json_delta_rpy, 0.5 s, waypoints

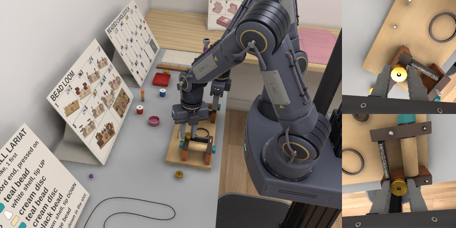R 301 -119 93, 0 0 -100, -5 -100 0, 26. L 382 81 92, 0 0 -100, -91 -42 0, 26. Base. Camera 324 891 813, 11 -78 -62, -98 -18 4

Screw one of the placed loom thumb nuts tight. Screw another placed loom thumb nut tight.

{"right": {"position": {"x": -0.4, "y": 0.6, "z": -0.5}, "rotation": {"roll": -0.1, "pitch": 0.1, "yaw": -66.5}, "grip": 0.00}, "left": {"position": {"x": 0.1, "y": -0.3, "z": -0.5}, "rotation": {"roll": 0.0, "pitch": 0.1, "yaw": -66.3}, "grip": 0.00}, "base": {"forward": 0.1, "left": 0.1, "turn_left": 0.0}}
